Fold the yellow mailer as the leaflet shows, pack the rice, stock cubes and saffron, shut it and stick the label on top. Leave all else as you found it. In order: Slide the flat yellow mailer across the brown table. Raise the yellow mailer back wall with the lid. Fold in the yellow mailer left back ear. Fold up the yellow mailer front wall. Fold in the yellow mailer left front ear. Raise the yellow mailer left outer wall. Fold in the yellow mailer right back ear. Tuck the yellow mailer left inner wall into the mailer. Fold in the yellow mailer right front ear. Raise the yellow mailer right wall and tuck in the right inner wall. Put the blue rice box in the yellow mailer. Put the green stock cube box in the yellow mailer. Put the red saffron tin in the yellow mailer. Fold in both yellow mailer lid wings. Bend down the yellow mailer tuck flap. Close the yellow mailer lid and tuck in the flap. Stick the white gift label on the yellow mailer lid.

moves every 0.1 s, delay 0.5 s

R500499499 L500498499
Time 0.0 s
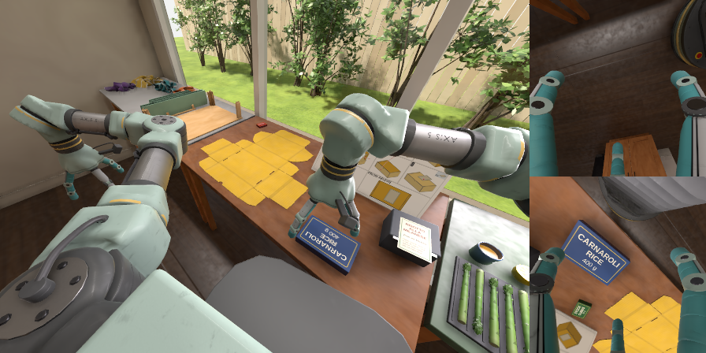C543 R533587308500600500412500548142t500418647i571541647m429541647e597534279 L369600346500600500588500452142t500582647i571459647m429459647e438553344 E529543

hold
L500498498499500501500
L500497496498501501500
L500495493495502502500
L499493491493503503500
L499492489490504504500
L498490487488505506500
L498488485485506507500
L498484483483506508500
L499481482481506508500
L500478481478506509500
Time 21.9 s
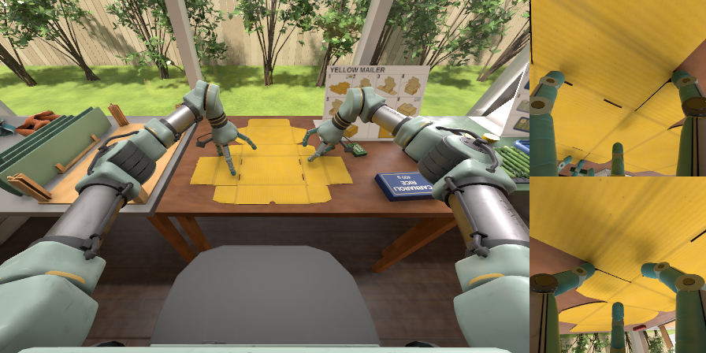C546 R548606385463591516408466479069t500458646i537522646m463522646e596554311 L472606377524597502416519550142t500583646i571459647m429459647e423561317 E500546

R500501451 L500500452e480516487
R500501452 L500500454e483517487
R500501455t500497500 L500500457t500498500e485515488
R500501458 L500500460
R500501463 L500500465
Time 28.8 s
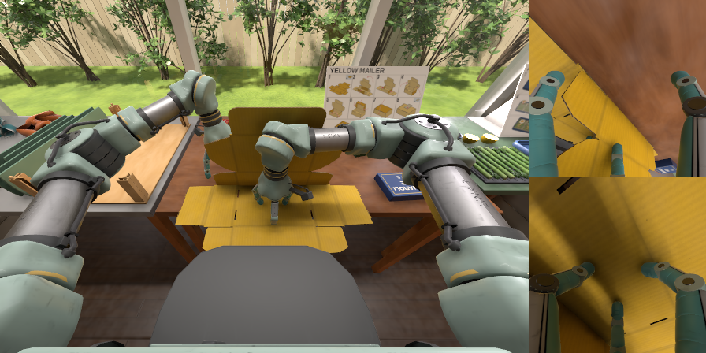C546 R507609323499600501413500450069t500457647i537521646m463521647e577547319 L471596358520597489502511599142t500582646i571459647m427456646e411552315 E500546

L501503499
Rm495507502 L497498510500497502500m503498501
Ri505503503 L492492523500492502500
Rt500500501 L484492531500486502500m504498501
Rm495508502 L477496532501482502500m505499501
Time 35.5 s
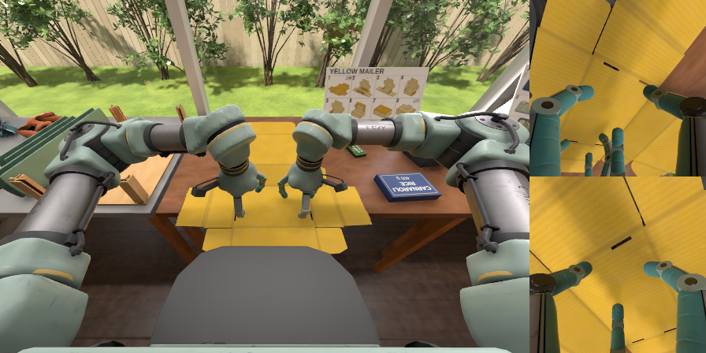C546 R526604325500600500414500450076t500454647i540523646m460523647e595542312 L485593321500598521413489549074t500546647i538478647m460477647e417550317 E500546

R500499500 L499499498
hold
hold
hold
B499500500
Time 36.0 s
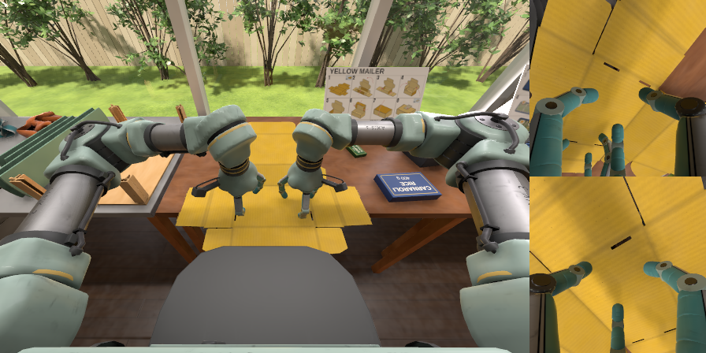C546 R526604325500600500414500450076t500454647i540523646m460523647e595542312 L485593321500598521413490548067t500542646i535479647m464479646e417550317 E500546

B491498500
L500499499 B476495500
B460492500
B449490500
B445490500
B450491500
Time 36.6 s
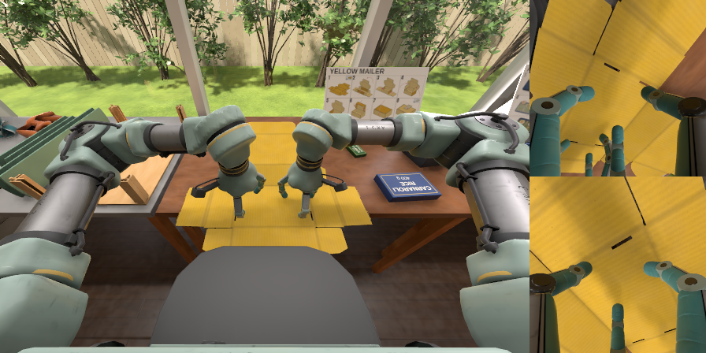C546 R526604325500600500414500450076t500454647i540523646m460523647e595542311 L485593321500598521413490548069t500543646i537479646m463479647e417550316 E500546

B462493500
B480496500
hold
hold
hold
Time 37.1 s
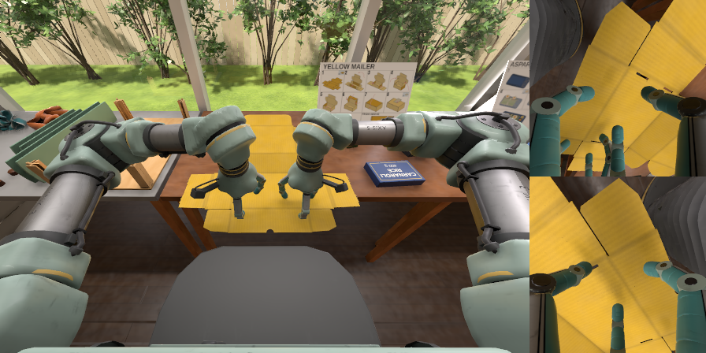C546 R526604325500600500414500450076t500454647i540523646m460523647e595542310 L485593320500598521413489549069t500543646i537479646m463479647e417550315 E500546

R500497496
hold
hold
hold
hold
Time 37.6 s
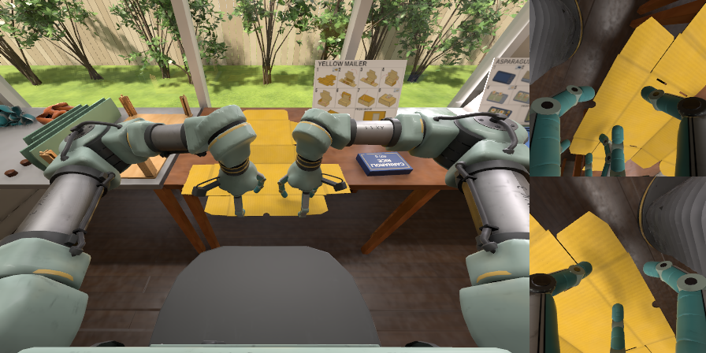C546 R526605326500600499414499450076t500454647i540523646m460523647e595542311 L485594321500598520413490548069t500543646i537479646m463479647e417550316 E500546

hold
hold
R495498517 L506503499505500500500e504499502
R490499536 L512509499510500500500e511493504
R486499553 L517514500515500500500e517491506
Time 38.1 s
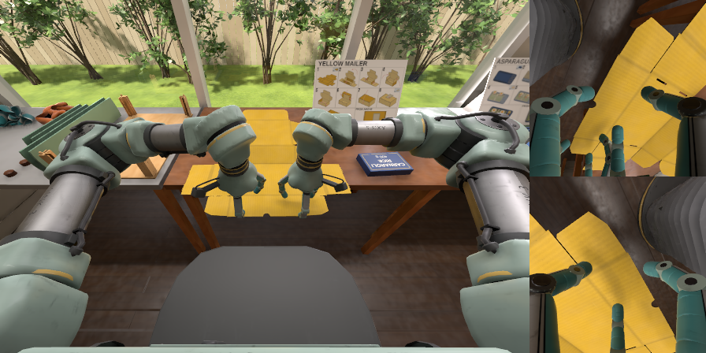C546 R526604326500600500414500450076t500454647i540523646m460523647e595542312 L485593321500598521413490548069t500543646i537479646m463479647e417550317 E500546

R485498558 L518514500516500500500e521488506
R485498559 L518515499517500500500e525487506
R485499559 L518516498516500500500e528486506
R484499559 L516521499514500500500e525492506
R485499558 L513525501510500499500e523497503
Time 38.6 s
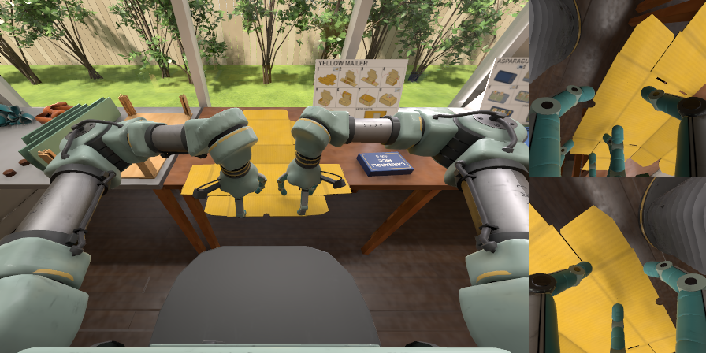C546 R525604330500600500414500450076t500454647i540523646m460523647e593542313 L486594321500597525413488548069t500543646i537479646m463479647e419549317 E500546

R486507553 L508528504506500500500e513501503
R488517544 L505527509e507506501
R492524529 L502516516501500500500e497503500
R496528515 L501506521t500497500i498501500m502501500
R499523504 L500490516t500495499i493504499m507504499
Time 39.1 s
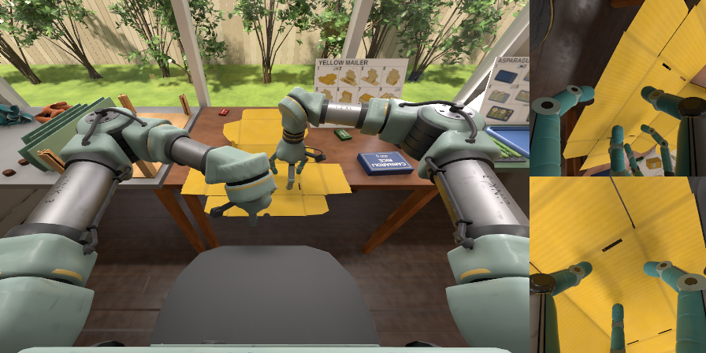C546 R518604356500600499414499450076t500454647i540523646m460523647e575540319 L494602322499588547413476543069t500543646i537479646m463479647e431544320 E500546

R501514500501499499500 L499476509t500497500i497502500m503502500
L500467507t500496500i494504499m505503499
L499465509t500489498i484509496m513508496
Ri499499502 L498467515t500480494i472516489m524514490
R501514499m500499502 L495470519t500480493i469518487m525514489
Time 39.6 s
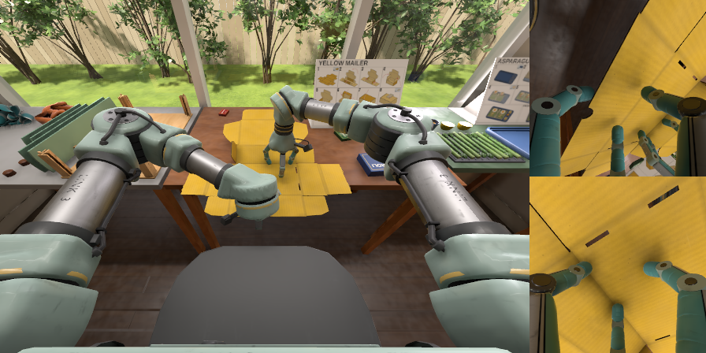C546 R515610371499600500413499450075t500455646i540523646m461523646e565545321 L496610327499587550413475542068t500542646i537479646m464479647e432544320 E500546

L489474524t500489496i477513490m514508494
Rt500500501i499499503 L484479526t500512505i509496504m484491508
L480485529i517492508
L479491532i519491507
L478498534i511496503
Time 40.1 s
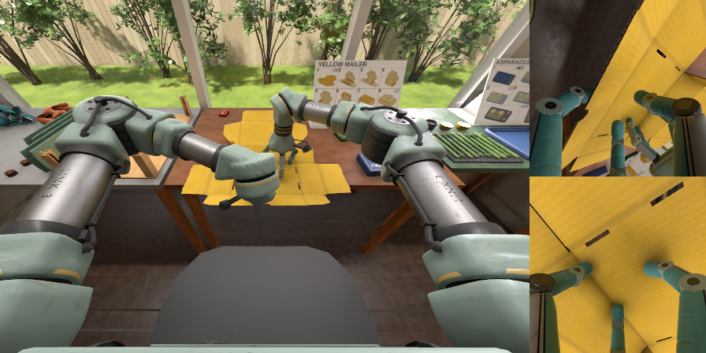C546 R515610372500600500413500450075t500455646i540523645m460523646e564545322 L495599332499586550413475543032t500525643i525485644m483490641e429536320 E500546

L479503535t500501500i503501501
Rt500499500m500500501 L482510535t500499500i498505500
L486514533t500500501i494508499
L491513525i491510498
Lt500501500i490511498
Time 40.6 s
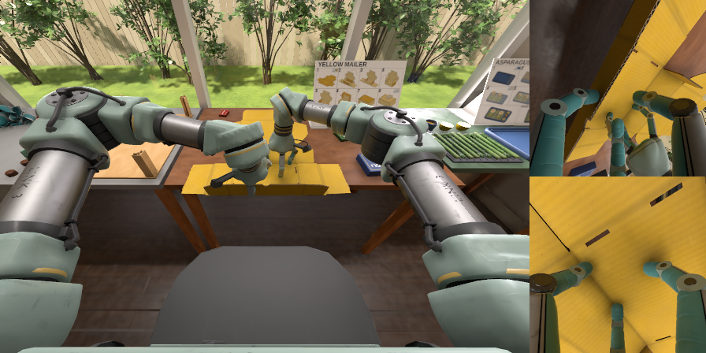C546 R515610372499600500413499450075t500455647i539523647m461522647e564545322 L489592342500587550413475543054t500532646i535478648m473485646e419534317 E500546

Rm500501501 Li489511498
L499501500i489510497
L499494484i490508497
L498488467i491506498
Rm499501501 L498490451
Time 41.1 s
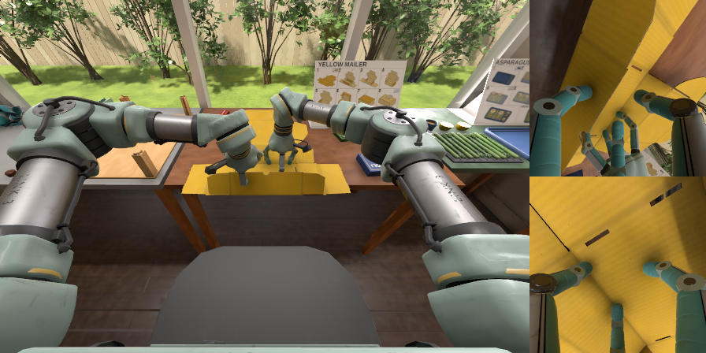C546 R514610372499600500413499450075t500454647i539523647m461522647e564545322 L483595354500587549413475543057t500533647i537478648m472484646e414539316 E500546

Ri500499501 L498495446499500500500t500502500i499500500m497498500e499489498
L494494458493500500500i501498500e495489496
L490486475486500500500t500503500i504496501m497498500
Rm499502501 L486478489481500500500t500504500i507494501m497498500
L486475495479500500500t500503500i507495501
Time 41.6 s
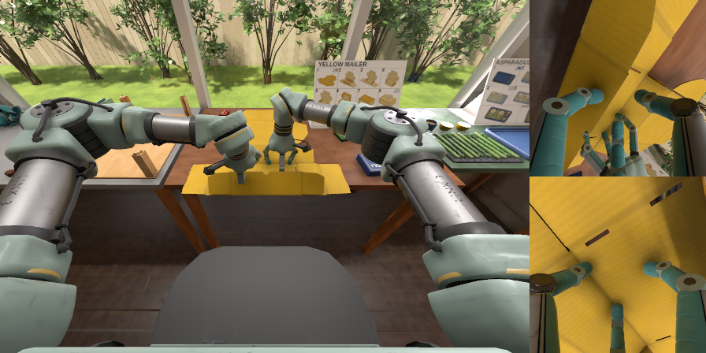C546 R515610372499600499413499450075t500454647i539523647m461522647e564545322 L483593349500587550413475543047t500533646i526488645m472484646e413536315 E500546

L490481497484500500500
hold
Rt500500501
hold
hold
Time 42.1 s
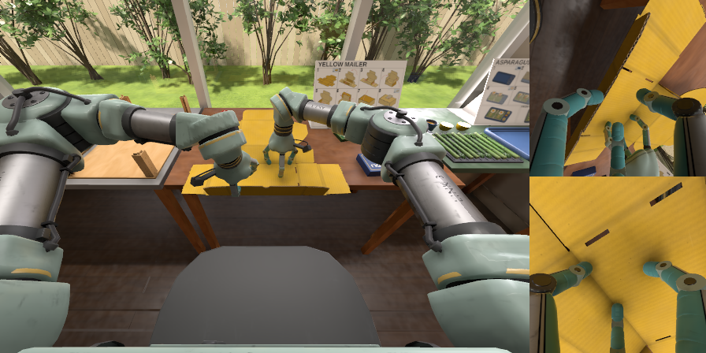C546 R515610372499600500413499450075t500454647i540523646m461522646e564545322 L480590336500591541413480545054t500537647i528485646m468482647e410532314 E500546

hold
Rt500499500
L501500501
hold
L501500501
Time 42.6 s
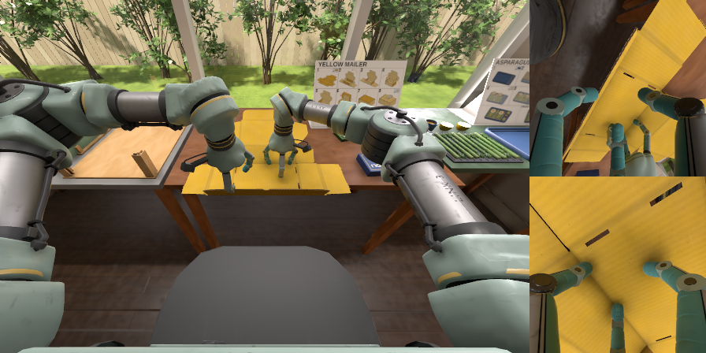C546 R515610372500600500413500450075t500455647i540523646m461523646e564545322 L478585335500596528413486547060t500538647i533481647m467481647e408530312 E500546

hold
Rm498502502
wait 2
L482504493499506501500t500503500i503498500m498499500
L463508486498511503500t500504500i504497500m496498500
L446512480496516504500t500505500i505497500m495497500
Rm498502501 L441514478496518504500
L441514478496518504500t500504500i504498500m496498500
Ri499499502 L443515479496518505500t500504500i503498500m497498500
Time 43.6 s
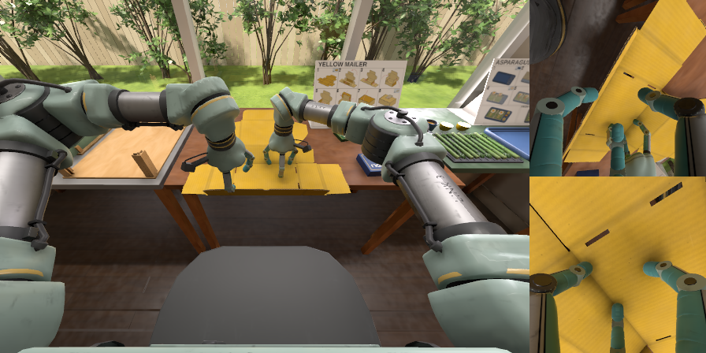C546 R515610372499600500413499450075t500455647i540523646m461523647e564545322 L477585335500596528413486548061t500539647i533481647m467481647e408530312 E500546

Rt500499500 L451521486499516505500t500505500i505497500m495497500
L461529494501515504500i503498500m497498500
L474540505505513504500t500505500i505497500m495497500
L483545513508511503500
Rm497503501 L491532522513507503500t500506500i505497500m495497500
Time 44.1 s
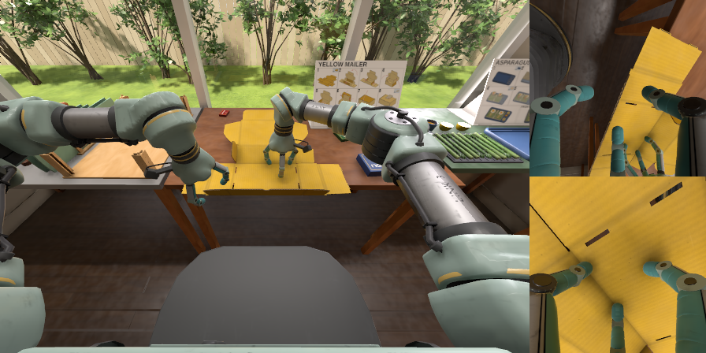C546 R515610372499600500413499450075t500455647i540523646m461523647e564545322 L455591326501597523428485568074t500545647i539478647m461477647e386534298 E500546

L496512528517503501500t500503500
L503494534515501501500t500505500i505497500m495497500
Ri499499501 L508487536510500500500e511493511
L515486536t500506500i505497500m494497500e519490519
Rm497504501 L522487533t500503500i503498500m494498500e523489523
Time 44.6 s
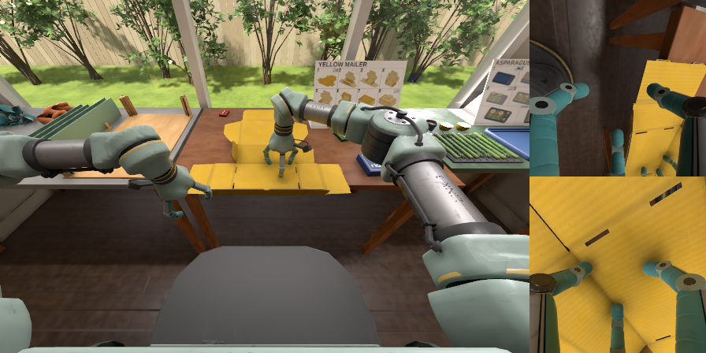C546 R515610372499600499413499450075t500454647i539523647m461522647e564545322 L443604327500596528441478578086t500551647i544475647m456474647e377540290 E500546

L529488526t500505500i505497500m490497499e527493526
L535491519t500502500i502499500
L538496510t500506500i505497500m488496499
L538501502m490496499
L528502498m492497499
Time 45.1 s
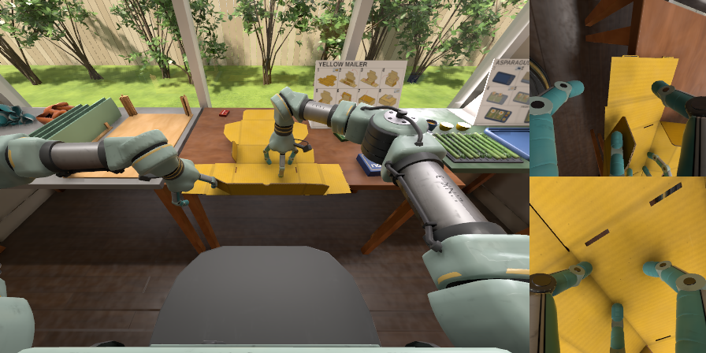C546 R515610372499600499413499450075t500454646i539523647m461522646e564545322 L446602342500591542443465574101t500559647i551471647m451470647e381541294 E500546

L516502498
Lm498499499
L500499500499500500500t500503500i503499500m498497499
L494495501493500500500
Rt500499501 L489490501486500501500t500504500i504498500m497497500
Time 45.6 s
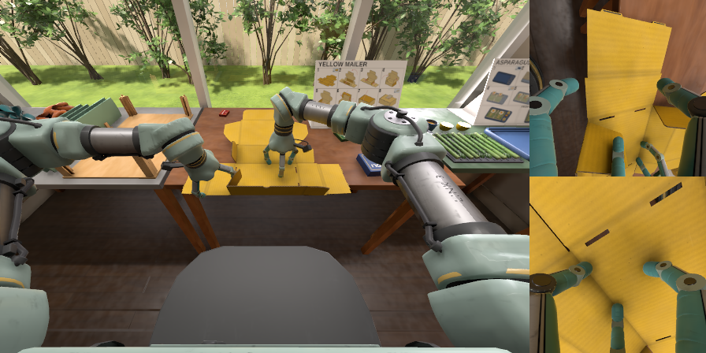C546 R515610372499600499413499450075t500455646i540523647m461523646e564545322 L460601346500591542443465574117t500565647i556468647m439466646e392540304 E500546

Rm497504502 L484486501480500500500t500503500i503498500m497497500
L482485500477499500500t500504500i503498500
L478489496479495497500t500504500i503498500m498497500
L474494491481491495500t500504500i503498500m498498501
L471498487484487493500t500504500i504497500m496497501
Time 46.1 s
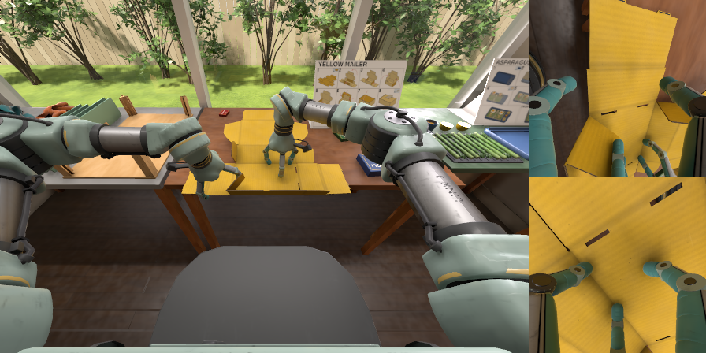C546 R515610372499600499413499450075t500455646i540523646m461523646e564545322 L460600346500592540443468575122t500568647i559467647m437464646e393540305 E500546

L470501485486486492500t500503500m498499501
Rm496504501 L472506483491483491500t500504500i504498500
L476512480497481489500t500504500i503498500m499500500
Rt500498500 L480516478502480488500t500505500i504498500m498499500
L483520476505480487500
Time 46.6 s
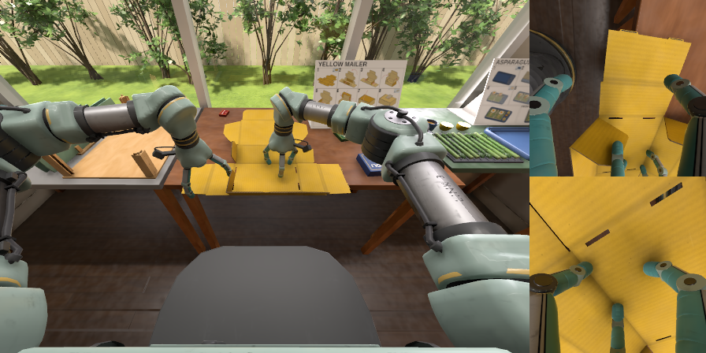C546 R515610372499600500413499450075t500455647i540523647m461523647e564545322 L450596343503599510436494577135t500575647i564463647m432461646e389537301 E500546

L485524474508481486500i502499500
L488529472510483484500
L489532470511484483500
L491533470512485483500
L493534473512486483500
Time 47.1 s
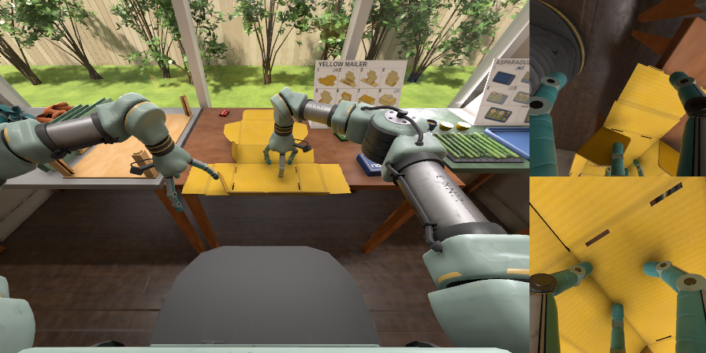C546 R515610372500600500413500450075t500455647i540523647m461523647e564545322 L441600336515599507421508560142t500581647i570460647m430459647e378542292 E500546

Rm496505501 L495538477512487483500
L499548486513489483500
L502555496513491484500e495518475
L504544512510494489500
L505523526
